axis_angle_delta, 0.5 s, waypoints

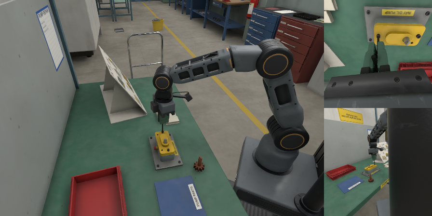R 509 147 131, 1 0 -100, -77 64 -1, 4. Base. Camera 241 696 633, 36 -72 -59, -90 -44 -1

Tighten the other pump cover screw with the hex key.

position: 0.3 0.0 0.0; rotation: -0.01 0.00 1.00 67.5; gripper: 0.0
base: 0.0 0.0 0.0
